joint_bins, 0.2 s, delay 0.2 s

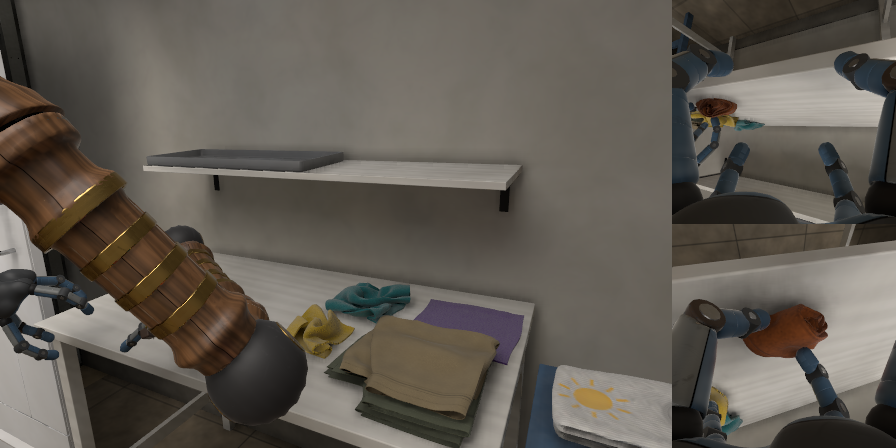R joints 63 40 -111 118 30 -75 17, 555 -42 47, 31 29 -91, 66 62 42, 48, tips 0 -34 178, 146 0 157, 0 34 178, -146 0 158. L joints 79 -36 -27 134 30 -97 -122, 446 261 77, 61 -35 -71, -15 83 -54, 140, tips 0 80 179, 80 0 179, 0 -80 179, -80 0 179. Torso joints 435. Base. Camera -96 -758 545, 85 46 -25, 47 -88 -3

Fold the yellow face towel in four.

126 128 129 128 128 125 128 63 128 128 128 128 128 128 128 128 128 128 128 128 128 128 128 128 128 128 128 183 128 128 128 128 128 128 128 128 128 128 128 128 128 128 128 128
